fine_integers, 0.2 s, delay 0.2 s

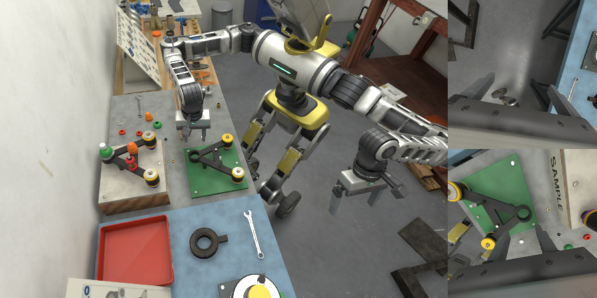R 440 -86 150, -3 -4 -100, 79 -61 0, 52. L 303 434 208, 13 22 -97, 87 -50 0, 110. Base. Camera 793 411 836, -45 -44 -78, -73 68 3
43971,-8630,14990,28018,13786,-743,5173,30281,43401,20799,-25934,-14961,-3371,11000,0,0,0

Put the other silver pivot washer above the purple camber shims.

46716,-18266,13941,25677,17262,-1107,5173,30279,43402,20802,-25927,-14959,-3373,11000,-17,2,0
